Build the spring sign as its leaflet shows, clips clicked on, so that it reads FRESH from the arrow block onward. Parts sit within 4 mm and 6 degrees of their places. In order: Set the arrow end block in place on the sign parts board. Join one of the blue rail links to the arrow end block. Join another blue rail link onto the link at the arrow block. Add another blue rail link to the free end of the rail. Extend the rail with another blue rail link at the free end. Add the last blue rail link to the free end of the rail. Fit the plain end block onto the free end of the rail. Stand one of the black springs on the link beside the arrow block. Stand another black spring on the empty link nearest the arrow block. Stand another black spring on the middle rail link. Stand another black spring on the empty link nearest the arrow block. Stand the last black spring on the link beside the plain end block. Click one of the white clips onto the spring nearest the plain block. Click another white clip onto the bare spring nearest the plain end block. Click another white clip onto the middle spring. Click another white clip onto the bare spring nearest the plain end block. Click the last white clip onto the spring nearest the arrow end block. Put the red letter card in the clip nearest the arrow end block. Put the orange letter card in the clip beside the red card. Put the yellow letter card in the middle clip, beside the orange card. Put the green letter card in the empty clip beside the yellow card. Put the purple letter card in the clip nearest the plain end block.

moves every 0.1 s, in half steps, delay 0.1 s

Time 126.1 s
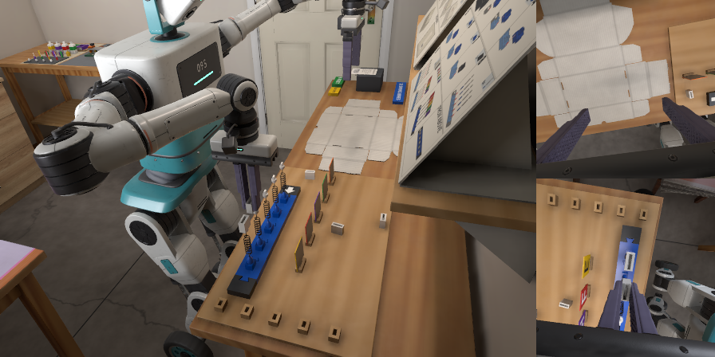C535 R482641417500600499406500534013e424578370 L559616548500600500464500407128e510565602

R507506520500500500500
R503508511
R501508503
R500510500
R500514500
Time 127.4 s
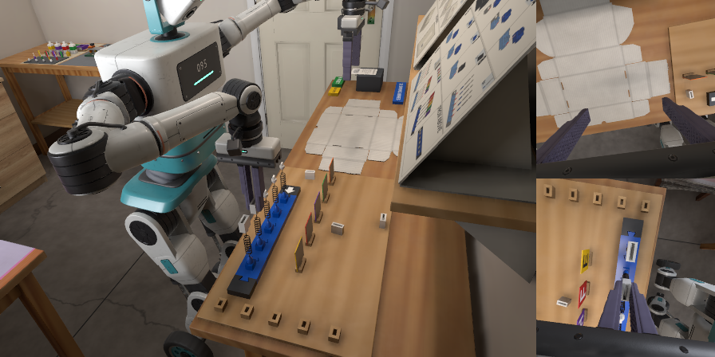C535 R483645420500600499406500534013e426579371 L559615548500600500464500407128e510565602

R498530499
R498532499
R497530498
R497518496
R497506498
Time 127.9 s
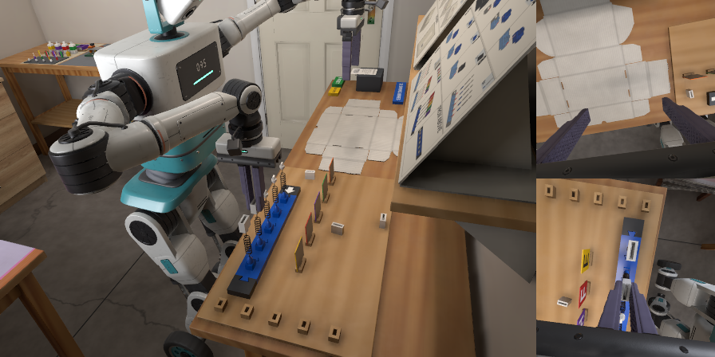C535 R483646420500600498406501534013e427580371 L559616548500600500464500407128e510565603

R498504499
R498504499
hold
hold
R498504499499500502515
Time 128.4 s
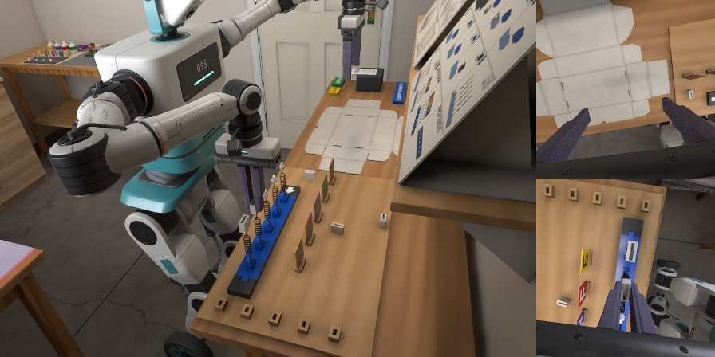C535 R483646420500600499406500534013e426580371 L559615548500600500464500407128e510565602

hold
hold
hold
hold
hold
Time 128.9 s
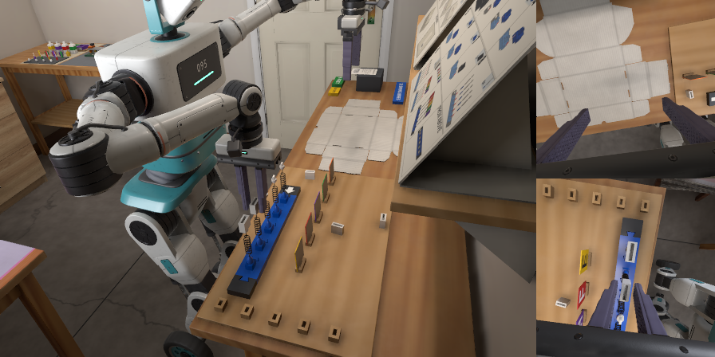C535 R482646420499600499406500534028e427580371 L559616548500600500464500407128e510565602

hold
hold
R503486499500496500500
R504470500501490498500
R510458503500482500500
R519454506500474500500e518476508
